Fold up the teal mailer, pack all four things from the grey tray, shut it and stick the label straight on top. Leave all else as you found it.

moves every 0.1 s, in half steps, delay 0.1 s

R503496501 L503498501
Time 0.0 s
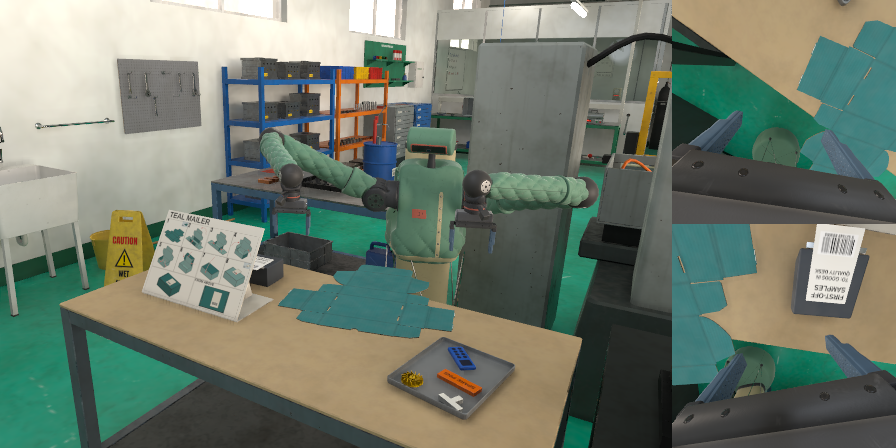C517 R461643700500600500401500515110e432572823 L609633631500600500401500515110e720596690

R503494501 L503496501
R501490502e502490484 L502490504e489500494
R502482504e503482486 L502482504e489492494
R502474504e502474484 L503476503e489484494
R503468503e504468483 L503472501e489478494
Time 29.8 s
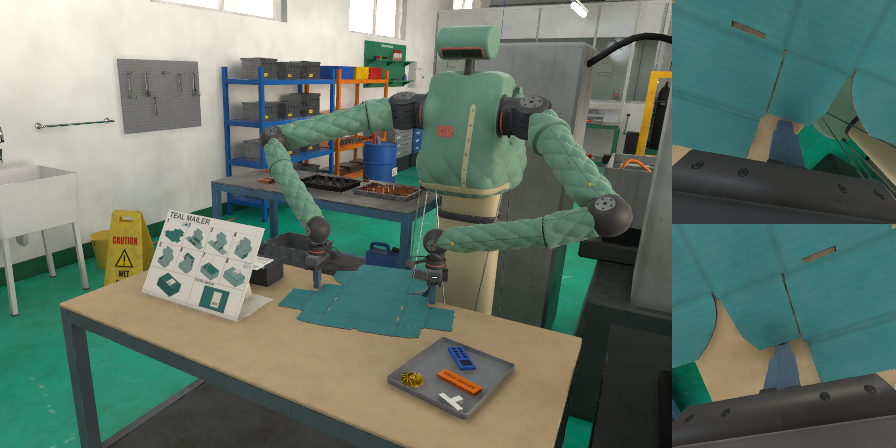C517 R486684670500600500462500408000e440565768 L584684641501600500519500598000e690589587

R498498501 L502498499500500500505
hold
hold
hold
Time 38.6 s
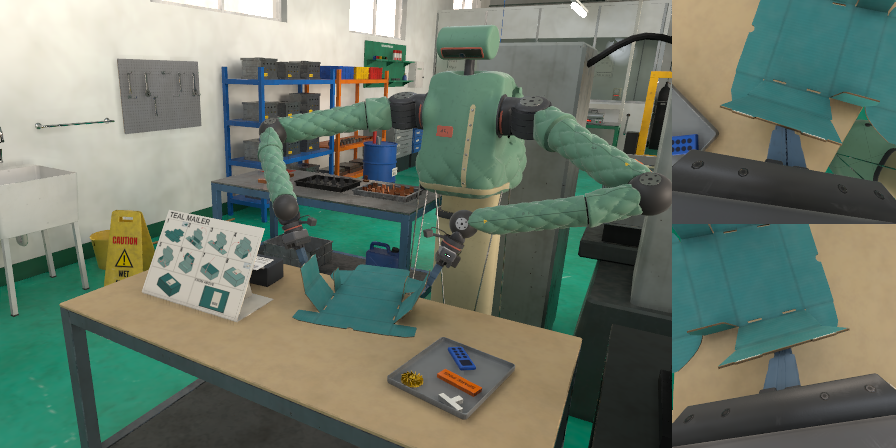C517 R480656645534589470464483408000e439557776 L572656618455589494520517597000e713573586

R590490475 L415490528
R528494496 L482494509
R449492519e500496516 L559494484
R411496532e497488535 L602498474501500502500
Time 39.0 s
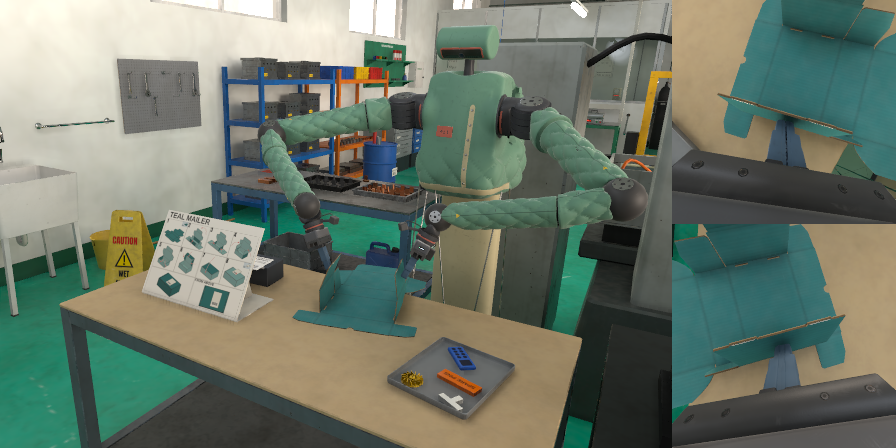C517 R495653640535589472465484408000e439558768 L556653622455589495521516597000e697576583

R403506532 L607510475
R405522531504500505500 L600524472501502494500
R403534528509500511500 L596534470500502487500e558474513
R407546524514498517500 L591544470503504478500
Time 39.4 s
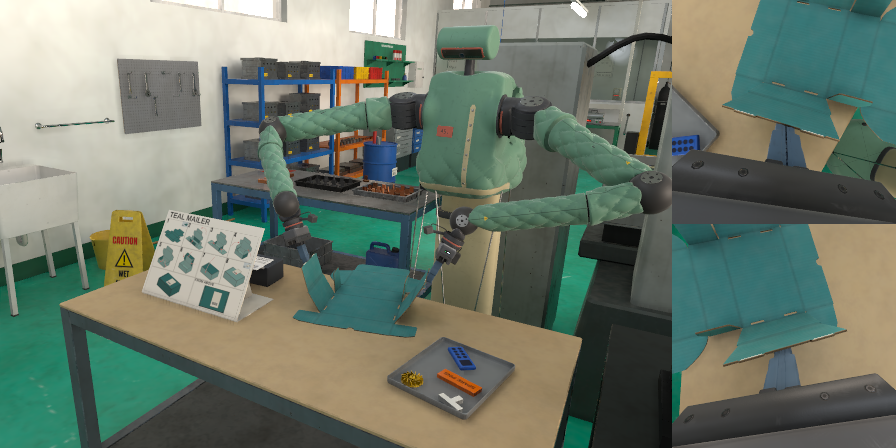C517 R476654646534590472465484408000e439556777 L577655617456590495521516596000e718571587

R416548522516496520500 L583548473505504474500
R450532517512496516500 L555532485502502480500
hold
L505498503
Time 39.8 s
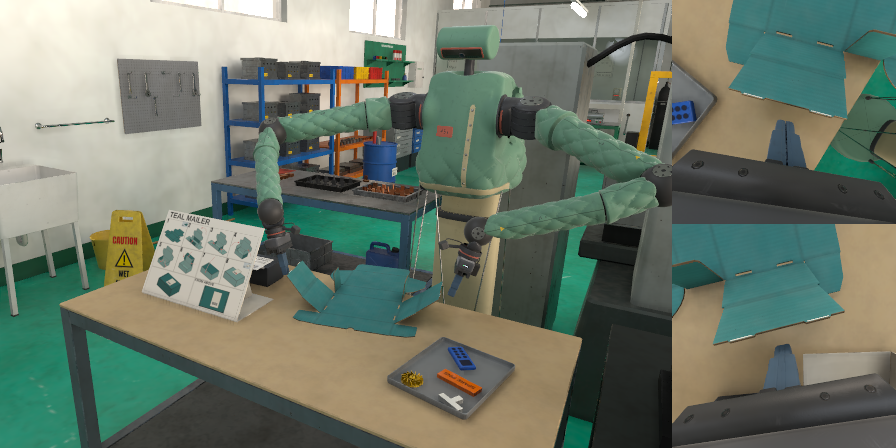C517 R460663650525595481468489406000e439557776 L591663611469595498525511596000e725567588

R504494502
hold
hold
R485472517513498510500e497482480 L512476506505504486500
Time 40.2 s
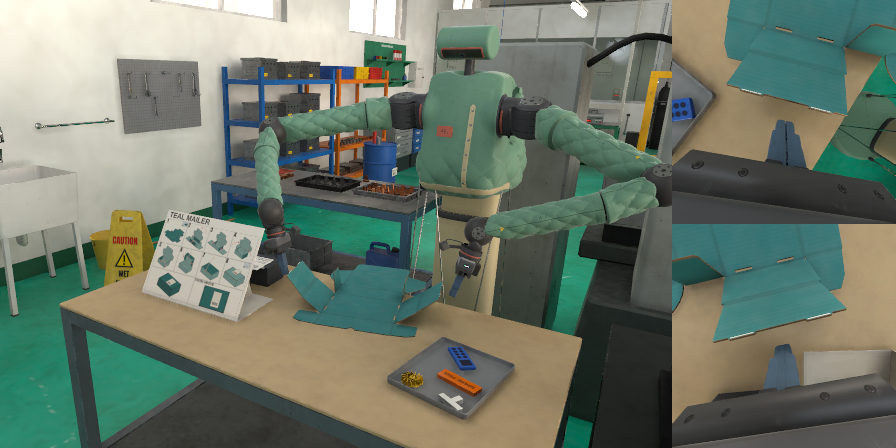C517 R460664651523596482469489406000e439557776 L593664612470595497525511596000e725567588

R471448541525496519500e495466487 L518452516509506473506
R479438570523502520500e495460519 L490438539509498470500
R500452597517510515500e499472554 L452444565505486474507
R514462611509514511500e503476579 L423450580501480479500
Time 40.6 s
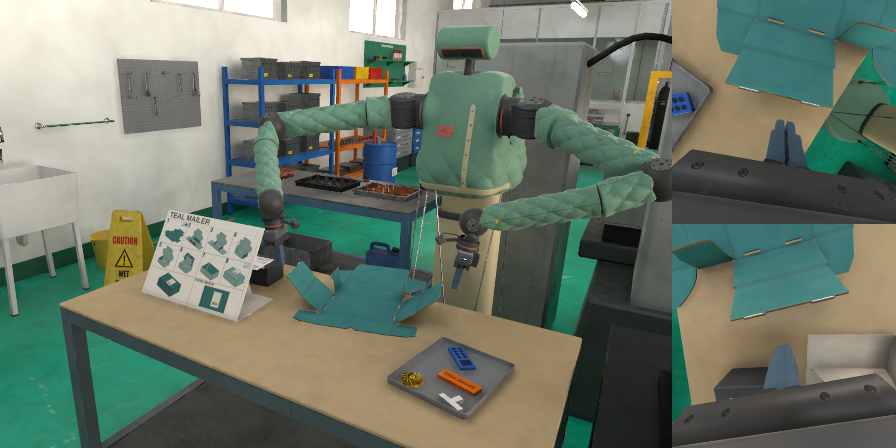C517 R456658656516598492471497404000e438551778 L594658613481598502528504596002e718562584

R520466614506516508500e507476583 L409454582499478483505
R525470613505518506500 L405464580499472488500
R526468612505518506500 L401470578500466490507e341522492
R528470610503518508500 L399484569499456493500
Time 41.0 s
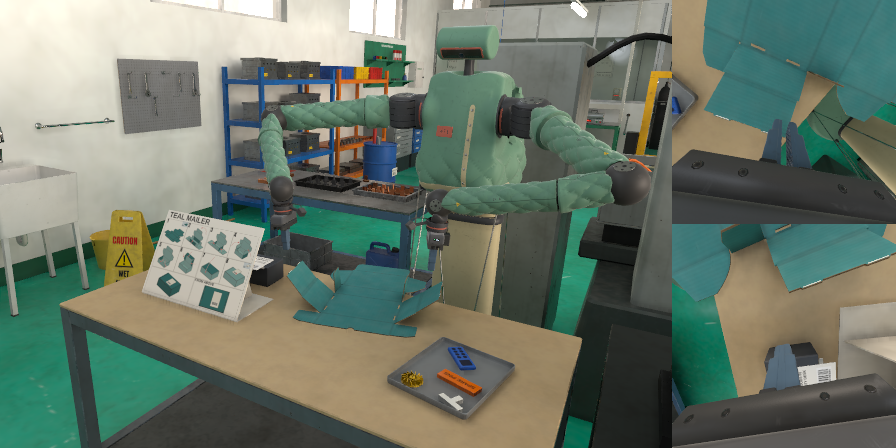C517 R458650677508600497461500408000e440545798 L578648629495600501514500599008e690565579

R527468609503518508500 L396494558499448496507
R528470610505518506500 L396506556499440498500
R527470606505516506500 L395508551500438500508e377548530
R517480568504510505500 L397512547501438502500e387546535
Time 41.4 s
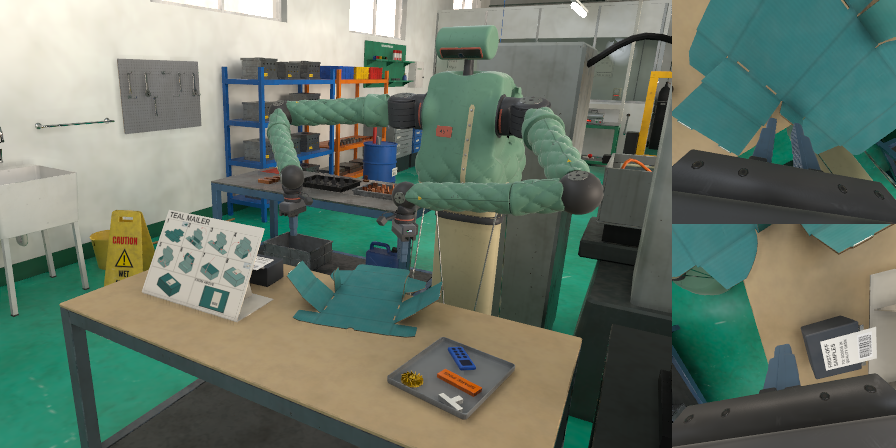C517 R464644703502600498448499414000e446541820 L553646644500600499475501597022e661573581

R508490527 L398512544500438503507
L398514544498438501500
L399512543500438500507
L397512547501438502500e397544557
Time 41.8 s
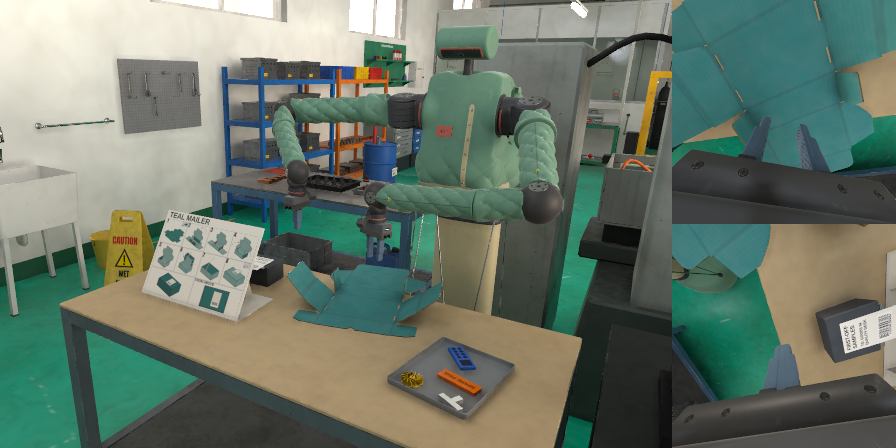C517 R466642712499600500444499417000e449540828 L535649652500600500440500580037e640582589

L400514548500438503505e402538559
L405524547498442501500
L421540539498450501500
L450562524498468501500
